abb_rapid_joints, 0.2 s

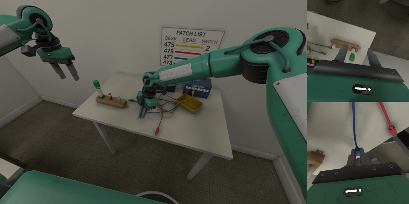R joints 110 -5 -125 80 -37 55 100, 519 154 54, -26 23 -94, -66 -75 1, 12. L joints 130 73 -110 103 -75 104 -151, 501 471 264, 0 -1 -100, 0 100 -1, 59. Torso joints 516. Camera 136 19 532, 71 14 -69, 19 -98 0
T_ROB_R: MoveAbsJ [110.4,-4.9,-124.7,80.3,-36.7,55.0,99.7], vmax, fine, tool0;
T_ROB_R: g_MoveTo 12.4;
T_ROB_L: MoveAbsJ [129.6,73.4,-110.3,102.8,-75.0,104.3,-150.9], vmax, fine, tool0;
T_ROB_L: g_MoveTo 59.1;
Set_torso [516.2];

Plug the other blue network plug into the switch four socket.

T_ROB_R: MoveAbsJ [109.8,-3.3,-121.5,77.1,-38.1,64.6,86.8], vmax, fine, tool0;
T_ROB_R: g_MoveTo 0.0;
